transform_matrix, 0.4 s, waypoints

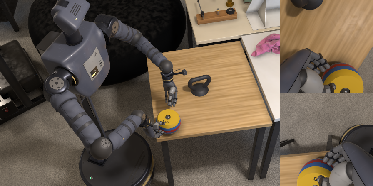R 426 16 115, 30 79 -53, -4 -55 -83, 34, tips 15 22 124, 21 71 125, 4 71 125, -13 72 122, -28 74 109. L 411 185 115, 20 -81 -56, -5 -57 82, 36, tips 15 -21 124, 21 -72 125, 4 -73 125, -12 -73 122, -27 -75 109. Base. Camera 974 -872 1640, -38 53 -76, 89 44 -14
right matrix: 0.952 -0.038 0.304 0.426 -0.274 -0.549 0.789 0.016 0.137 -0.835 -0.533 0.115; gripper: 0.034; thumb: 0.015 0.022 0.124; index: 0.021 0.071 0.125; middle: 0.004 0.071 0.125; ring: -0.013 0.072 0.122; little: -0.028 0.074 0.109
left matrix: 0.980 -0.047 0.195 0.411 0.134 -0.573 -0.808 0.185 0.150 0.818 -0.555 0.115; gripper: 0.036; thumb: 0.015 -0.021 0.124; index: 0.021 -0.072 0.125; middle: 0.004 -0.073 0.125; ring: -0.012 -0.073 0.122; little: -0.027 -0.075 0.109
base: 0.000 0.000 0.000

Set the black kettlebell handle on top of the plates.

right matrix: 0.956 -0.038 0.291 0.425 -0.266 -0.529 0.806 0.005 0.123 -0.848 -0.516 0.137; little: -0.027 0.074 0.109
left matrix: 0.961 -0.247 0.123 0.413 -0.049 -0.593 -0.804 0.208 0.271 0.767 -0.582 0.144; gripper: 0.058; thumb: 0.015 -0.011 0.124; index: 0.021 -0.083 0.125; middle: 0.004 -0.083 0.125; ring: -0.012 -0.083 0.122; little: -0.027 -0.086 0.109
